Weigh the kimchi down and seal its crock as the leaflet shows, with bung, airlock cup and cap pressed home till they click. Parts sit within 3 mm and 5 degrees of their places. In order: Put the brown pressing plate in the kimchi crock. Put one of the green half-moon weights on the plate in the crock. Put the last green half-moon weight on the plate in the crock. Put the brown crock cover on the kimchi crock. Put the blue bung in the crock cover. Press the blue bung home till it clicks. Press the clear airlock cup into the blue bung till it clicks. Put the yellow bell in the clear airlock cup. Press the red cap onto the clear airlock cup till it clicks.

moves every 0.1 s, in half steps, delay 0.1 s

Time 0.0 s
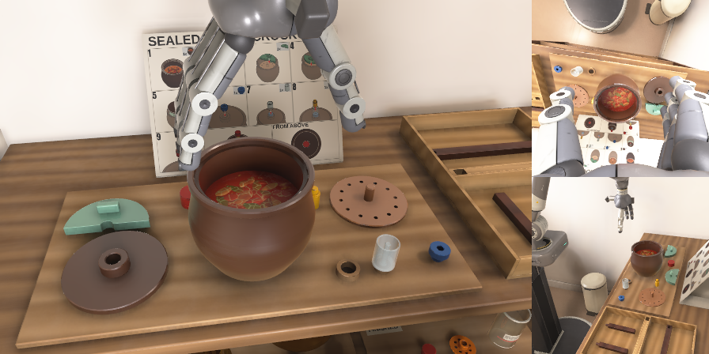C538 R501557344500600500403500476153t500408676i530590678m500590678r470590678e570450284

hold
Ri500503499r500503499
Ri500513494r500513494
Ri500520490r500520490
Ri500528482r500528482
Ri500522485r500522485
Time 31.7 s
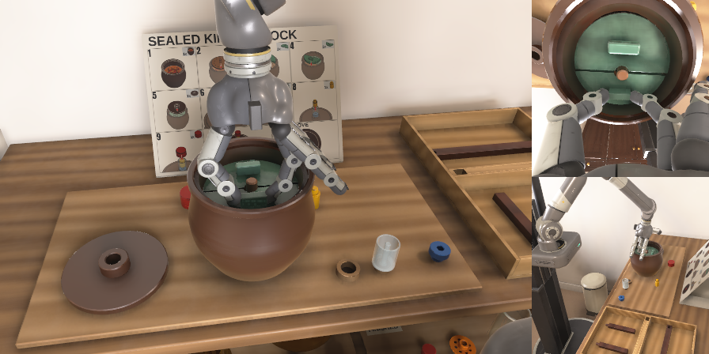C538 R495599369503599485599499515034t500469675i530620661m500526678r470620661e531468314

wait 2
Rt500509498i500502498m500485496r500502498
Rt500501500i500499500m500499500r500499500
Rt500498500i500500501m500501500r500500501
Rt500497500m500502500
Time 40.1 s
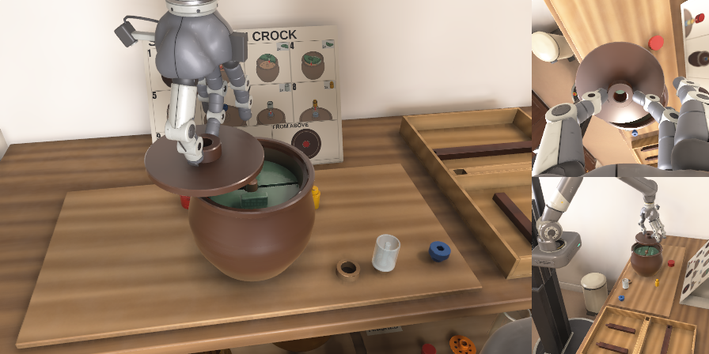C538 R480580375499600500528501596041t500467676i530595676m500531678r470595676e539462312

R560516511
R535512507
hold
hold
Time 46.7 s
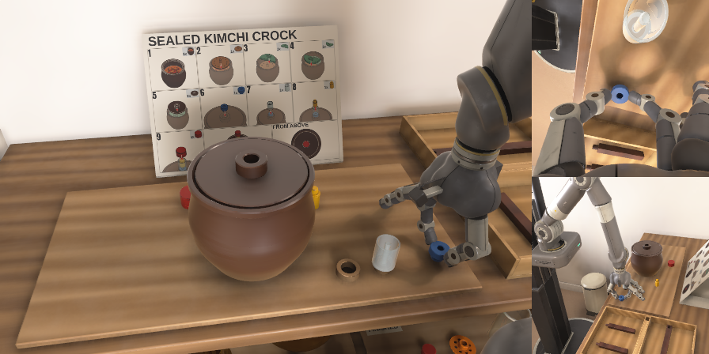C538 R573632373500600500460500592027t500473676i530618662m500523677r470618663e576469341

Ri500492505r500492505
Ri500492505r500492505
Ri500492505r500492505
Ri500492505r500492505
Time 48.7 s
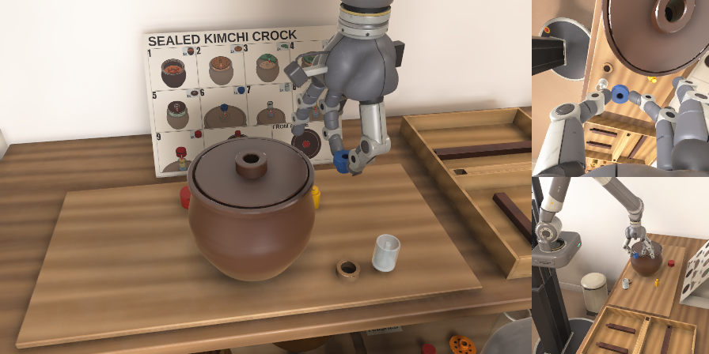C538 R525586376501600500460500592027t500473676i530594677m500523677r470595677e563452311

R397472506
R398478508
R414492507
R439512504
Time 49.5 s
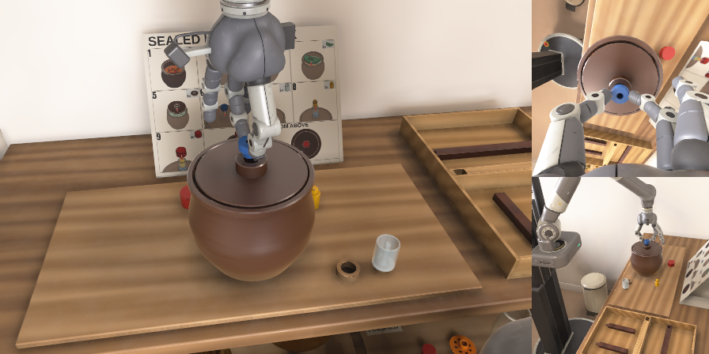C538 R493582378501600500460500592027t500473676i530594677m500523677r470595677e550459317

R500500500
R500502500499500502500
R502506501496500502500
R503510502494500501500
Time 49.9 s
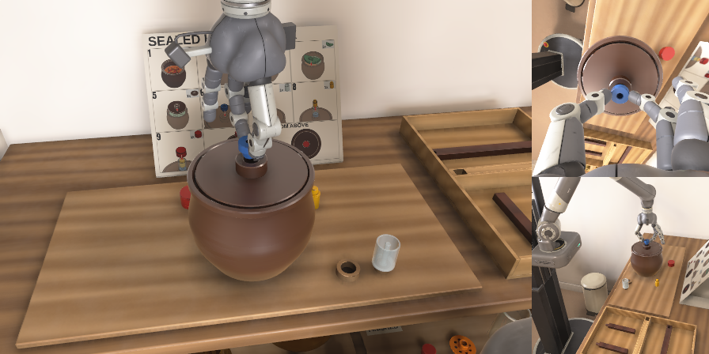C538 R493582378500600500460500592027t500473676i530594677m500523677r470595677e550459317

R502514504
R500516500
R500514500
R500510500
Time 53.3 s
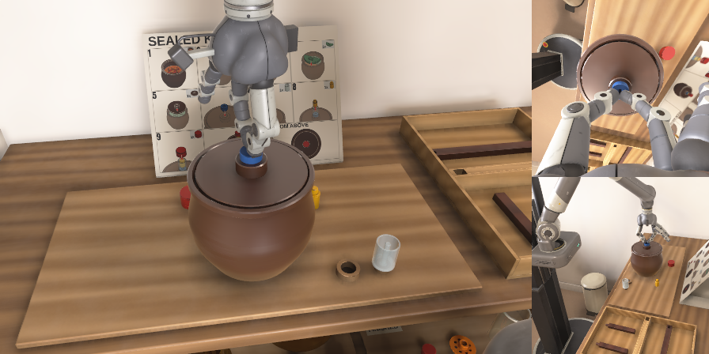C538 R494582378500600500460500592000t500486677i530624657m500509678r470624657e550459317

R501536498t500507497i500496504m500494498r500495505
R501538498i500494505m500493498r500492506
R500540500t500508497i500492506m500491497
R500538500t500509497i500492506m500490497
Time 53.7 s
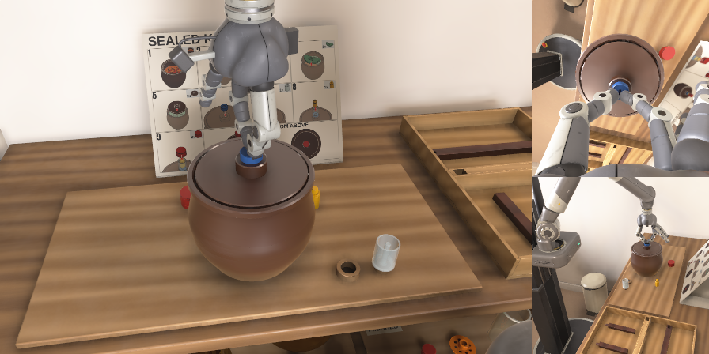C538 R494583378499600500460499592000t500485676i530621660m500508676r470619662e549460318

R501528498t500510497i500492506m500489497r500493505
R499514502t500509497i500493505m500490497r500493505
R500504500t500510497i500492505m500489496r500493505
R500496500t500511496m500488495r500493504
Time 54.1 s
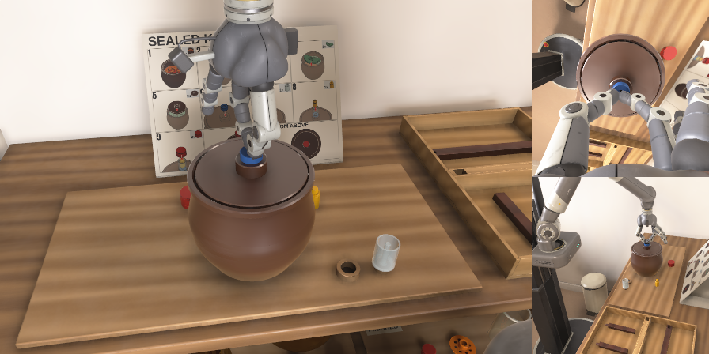C538 R494583378500600499460501592000t500486675i530611667m500506675r470611668e550460318

R500494500i500494504m500487494r500494503
Rt500512495i500494503m500487494r500494503
Rt500511495i500494503r500495503
Rt500511495r500496502
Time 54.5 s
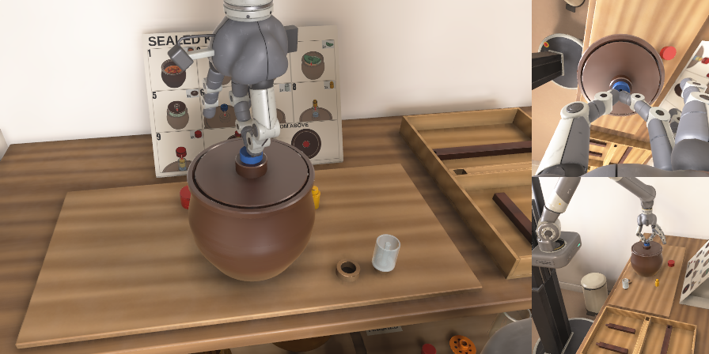C538 R494582378500600500460500592000t500487675i530604672m500505676r470603672e550459317

Rt500512495i500497501m500485493r500497502
Rt500513494i500497502m500484492r500497502
R506494499t500511495i500498501m500485493r500498501
R518480496t500498498i500508496m500501498r500507496
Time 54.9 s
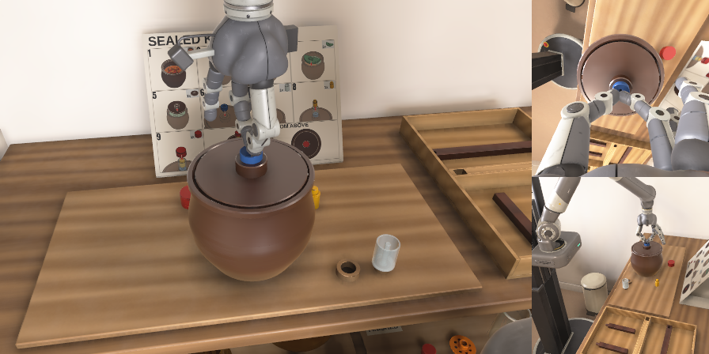C538 R494582378500600500460500592000t500488675i530598674m500505676r470599675e550459317

R536472492t500479501i500519489m500524502r500516490
R565484484t500469501i500522485m500537503r500516490
R587502481t500471501r500516489
R596516480i500507494m500520501r500513490
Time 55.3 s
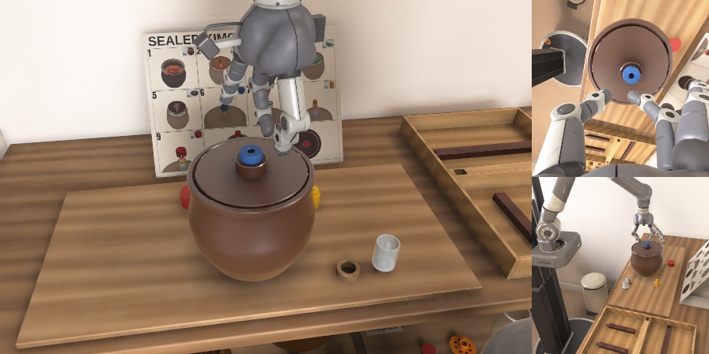C538 R505579375500600500460500592038t500468676i530617663m500530678r470613666e556455313

R596526480i500508493r500510492
R594534479t500497500i500508493
R593538481i500508493m500500499
R587546481i500505496
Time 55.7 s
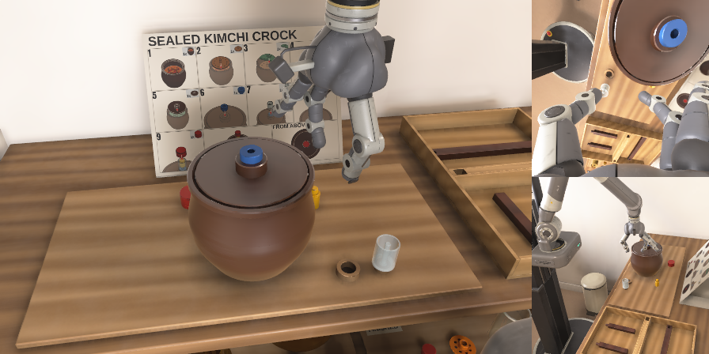C538 R526585371500600500460500591064t500456676i530621660m500542679r470624657e564451308

R581556484m500499500
R569568485i500501499
R558578487
R543586490
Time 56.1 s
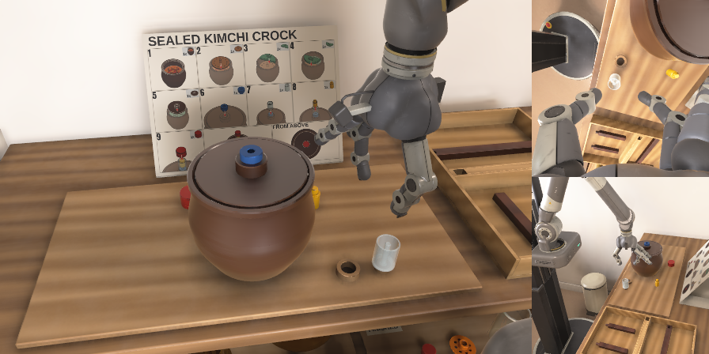C538 R543598368500600500460500592063t500456676i530625657m500542678r470624657e568451310

R528584494
R514568498
R506546499
R501520498
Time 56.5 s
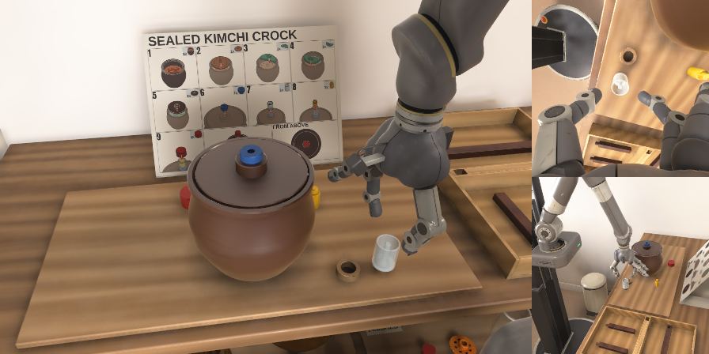C538 R548615367500600499460501591063t500456676i530625657m500541678r470624657e565458323

hold
hold
R500500500
R500506500t500505500m500495500
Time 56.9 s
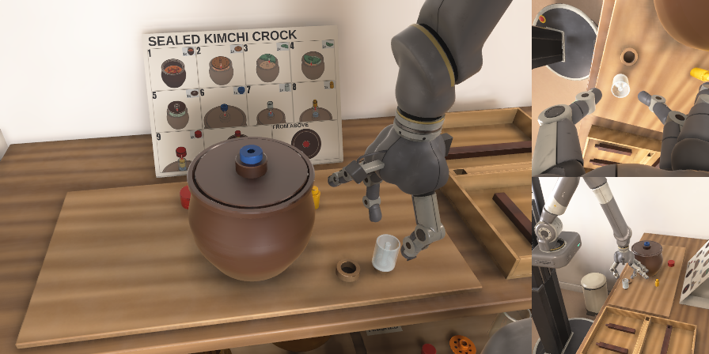C538 R548616366500600500460500592063t500456676i530625657m500541678r470624657e564459325

R500518503
R500532503t500505500m500495500
R500544503t500505500m500494500
R500544500t500505500m500494500
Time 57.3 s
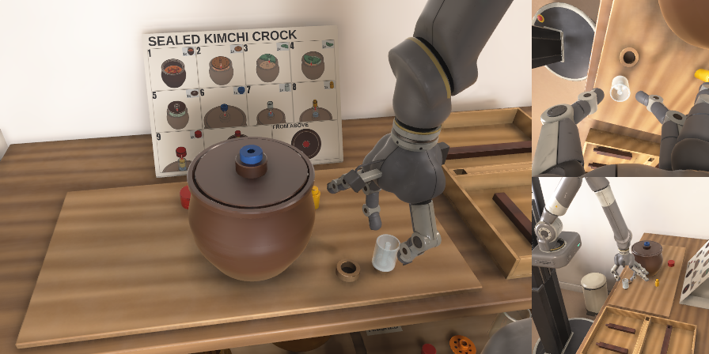C538 R548621367500600500460500592054t500460676i530625657m500537678r470624657e563461328

R500532500t500505500m500494500
R500520500t500505500m500494500
R500510500t500505500m500494500
Rt500505500m500494500
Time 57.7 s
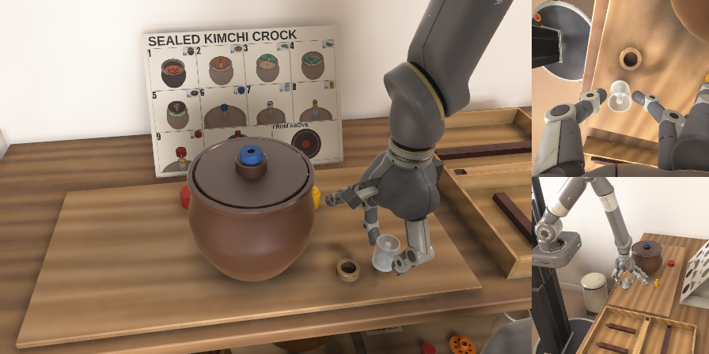C538 R548628367500600500460500592042t500465676i530625657m500530678r470624657e561466334

Rt500505500m500494500
Rt500505500m500494500
Rt500509497i500498502m500486495r500498502
Rt500522492i500495505m500467485r500494505
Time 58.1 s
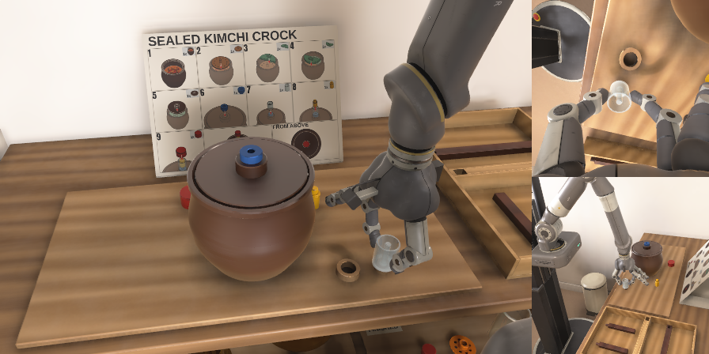C538 R548628367500600500460500592034t500469676i530625657m500526679r470624657e561466334

Rt500533485i500493506m500452472r500493506
Rt500534485i500492507m500451472r500492506
R500492500t500534485i500492506m500450471r500492506
R500470500i500492506r500492506
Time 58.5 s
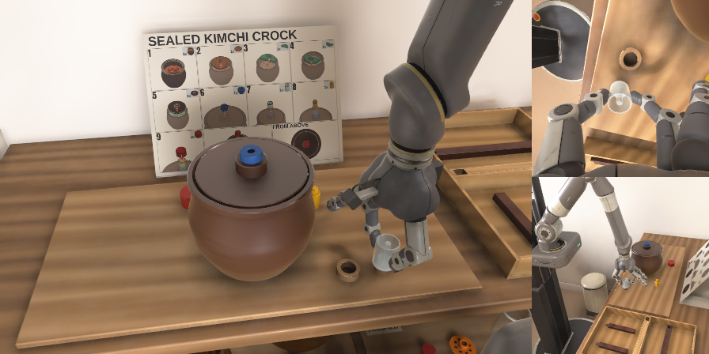C538 R548628367500600500460500592030t500471675i530618663m500524678r470617663e561466334

R500444500i500492506r500492505
R498418499i500492505r500492505
R493404500500502500500i500493504r500492505
R483400502i500497502r500492505
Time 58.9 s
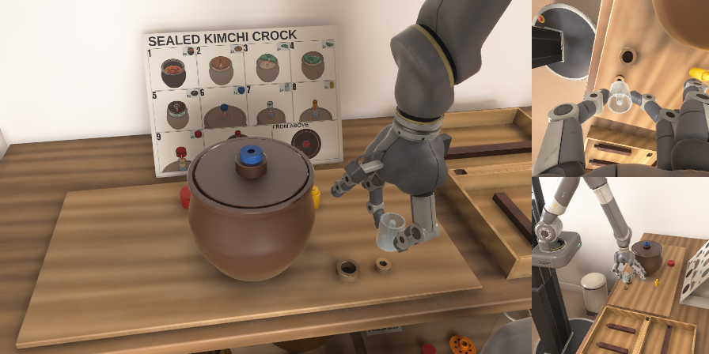C538 R548614367500600500460500592030t500471675i530608670m500524678r470607670e564459325

R471402505i500495503r500492505
R457408510
R443416515i500497501r500496502
R429426516i500498501
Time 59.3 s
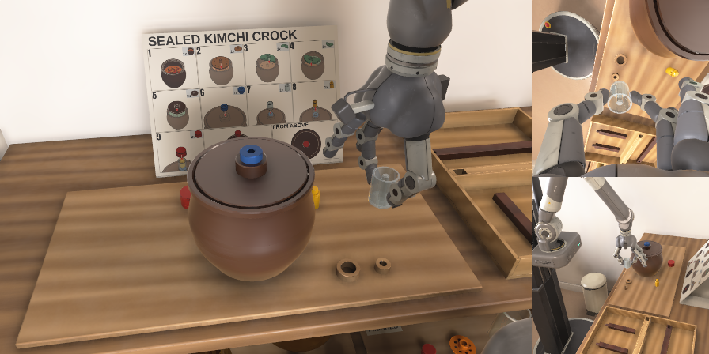C538 R540593368500600501460499592030t500471675i530602673m500524678r470599675e568451309

R418436518i500498501
R411448520i500496502r500499500
R409456520
R406462521r500498500
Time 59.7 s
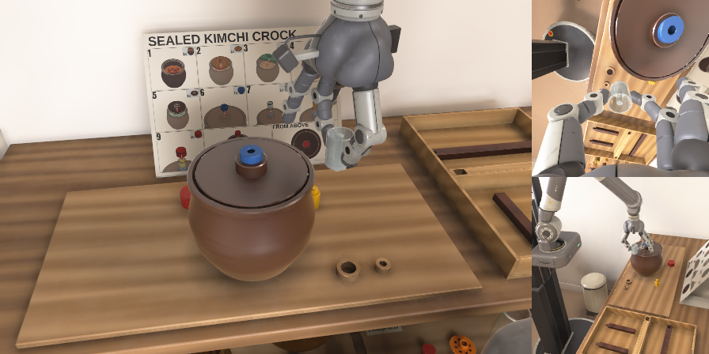C538 R522579372500600500461500592030t500471675i530600675m500524678r470597676e566450306

R406466521
R406472521i500498501
R413482519
R436502514
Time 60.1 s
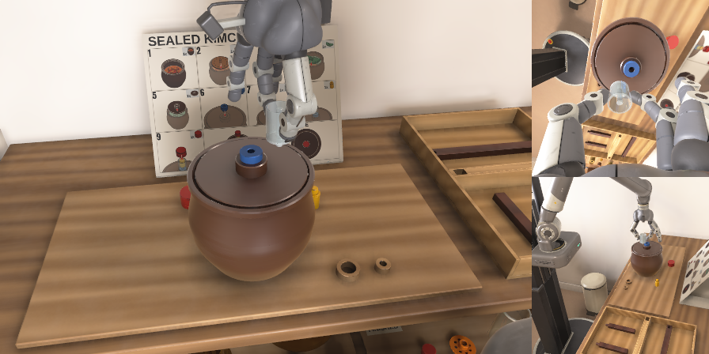C538 R501572377500600500460500592030t500471675i530598675m500524678r470595676e558454310

R461514508
R485512503
hold
hold
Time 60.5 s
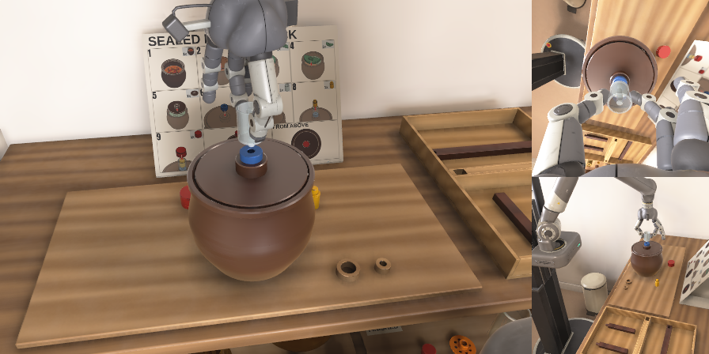C538 R494574378500600500461500592030t500471675i530597676m500524678r470595676e552457315

hold
R500502500503500502500
R500508500505500504500
R500514500
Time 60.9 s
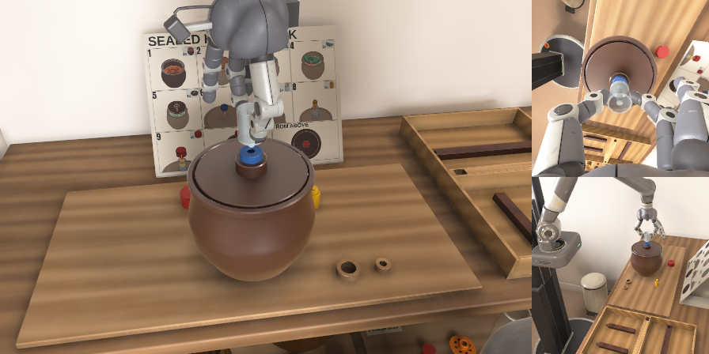C538 R494575378499600501460498592030t500471675i530597676m500524678r470595676e553457314

R500520500
R500520500
R500516500
R500514500
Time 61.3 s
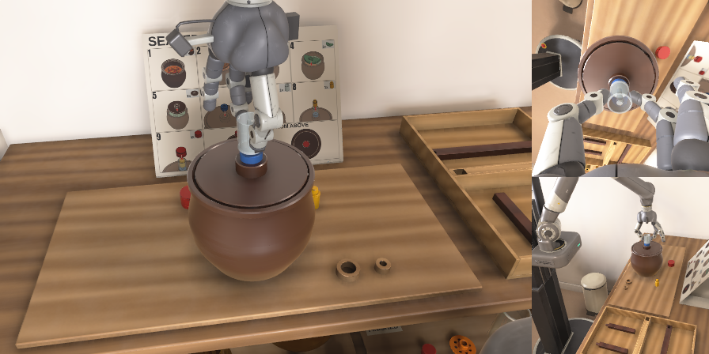C538 R494579378499600502461498592030t500471675i530597676m500524678r470595676e552457315

R502516501
R502520501
R502526501
R502530501
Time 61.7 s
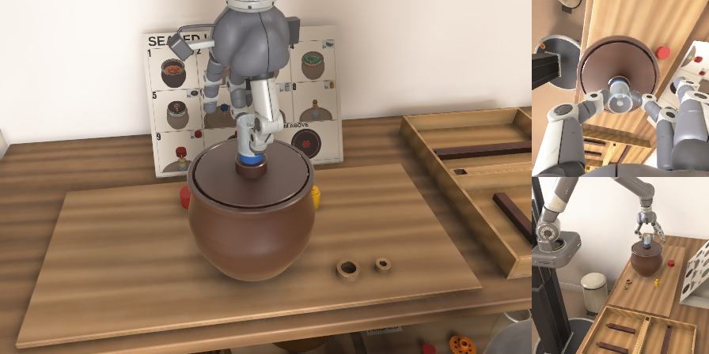C538 R494579378498600502460497592030t500472675i530597676m500525677r470595676e552458316

R502534501
R499534502
hold
R502524501
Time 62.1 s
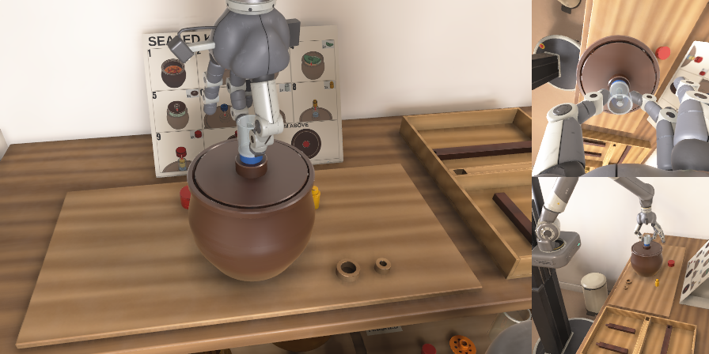C538 R494580378498600503461497592030t500471674i530597676m500524677r470595676e551458316

R502516501
R500508500
R500502500
hold
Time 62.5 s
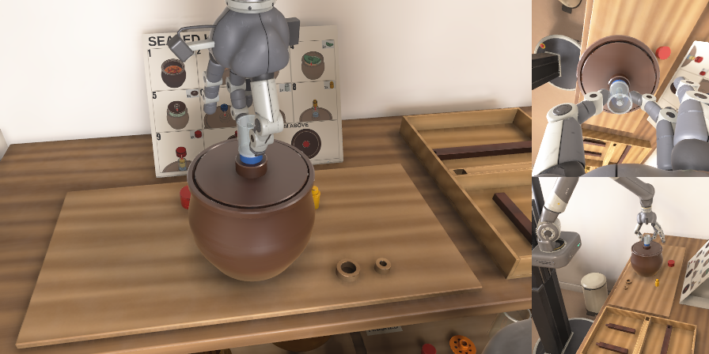C538 R494580378498600502460497592030t500471674i530597676m500524677r470595676e552458315

hold
R500502500t500526490m500461481
Rt500509498m500486496
R500500500t500499500m500500501
Rt500498500m500502500
Rt500497500m500502500
Rt500497499m500503499
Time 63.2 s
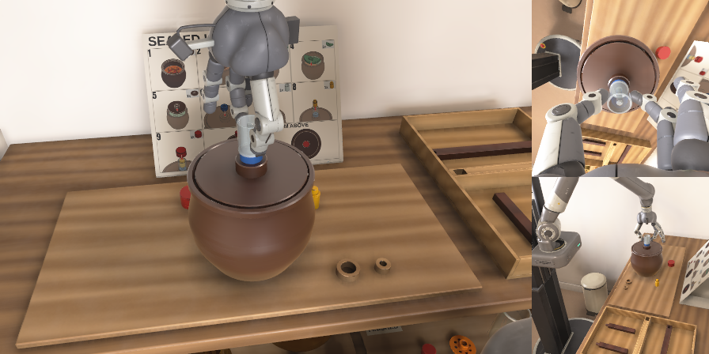C538 R494579378498600502460497592035t500468675i530597676m500526678r470595676e552458315

Rt500492500i500514492m500509500r500514493
Ri500517490m500509500r500520489
Rt500496501i500516490m500506500
R504500501t500500501i500514490r500515489
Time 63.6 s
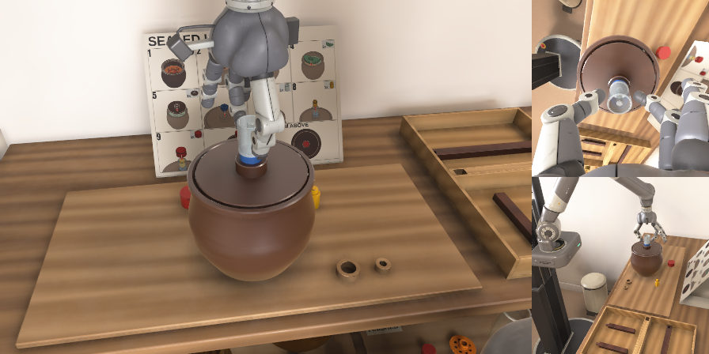C538 R494580378498600502460497592049t500462675i530609669m500534678r470609669e552458315

R521492506i500512490r500512491
R541486512499498502500i500510492r500510493
R568504520495490506500
R585530530494482511500
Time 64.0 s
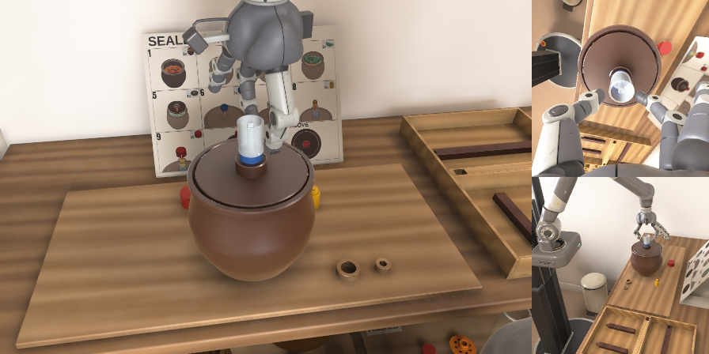C538 R500578380497600501459498591050t500462676i530623658m500535678r470624658e554457315

R585546547492476514500
R573550559489472514500r500501499
R557554574486470515500
R542558583486470515500
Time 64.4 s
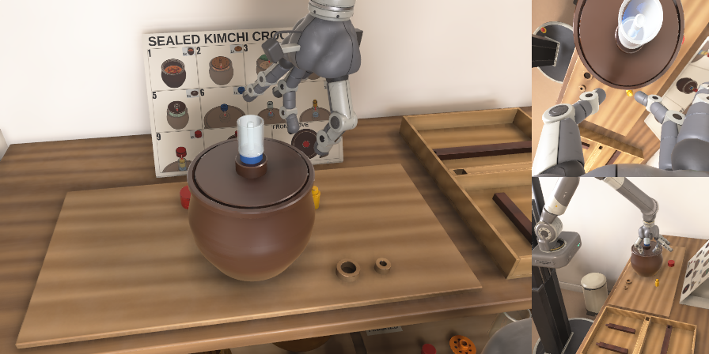C538 R517588391488599493442499582049t500463676i530625657m500535678r470623658e563459324

R530572573486470515500r500502498
R519586557486470515500
R511596539489474511500
R507598523491480508500
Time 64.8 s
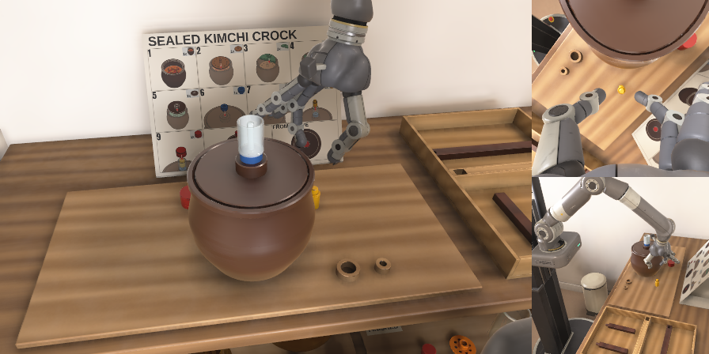C538 R523605405481596478425500566049t500463676i530625657m500535678r470623659e569476347

R503580510495486506500r500503497
R500558503498494503500
R500528500
hold
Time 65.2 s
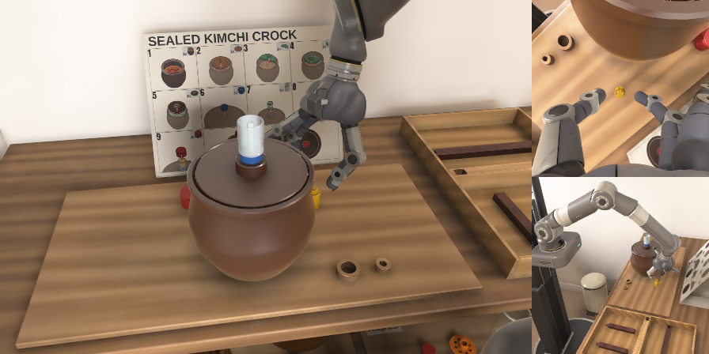C538 R523621407480594471419501559049t500463676i530625657m500535678r470622659e570492358

hold
hold
R500508503t500504500m500497500r500502498
R500518503502500501500t500505500m500496500
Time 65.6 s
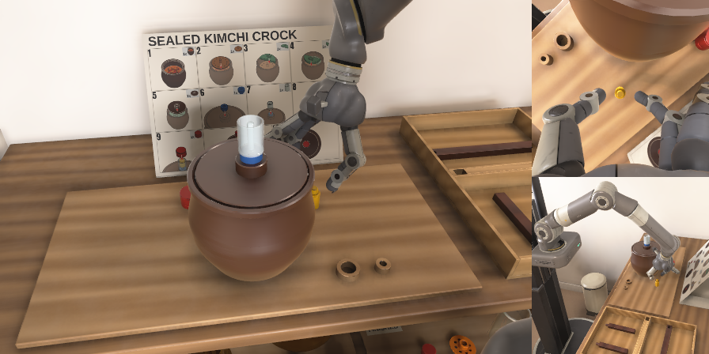C538 R523621407480594472420500559049t500463676i530625657m500535678r470622659e570492359

R500524500
R500522500t500505500m500496500r500503497
R500518500t500505500m500496500
R500512500t500505500m500496500
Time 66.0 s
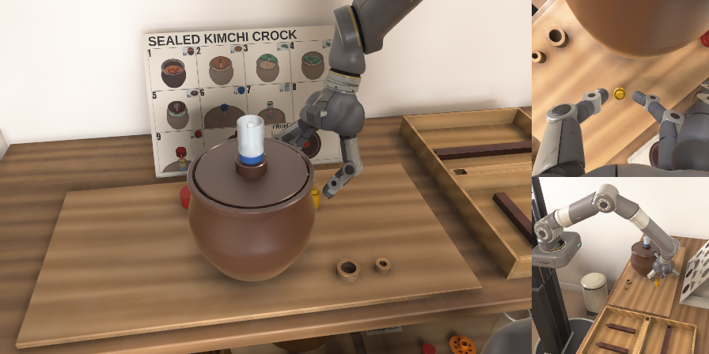C538 R523626408479594472420500559039t500468676i530625657m500531678r470621660e570495360

R500506500t500505500m500496500
Rt500505500m500496500
Rt500505500m500496500
Rt500505500m500496500
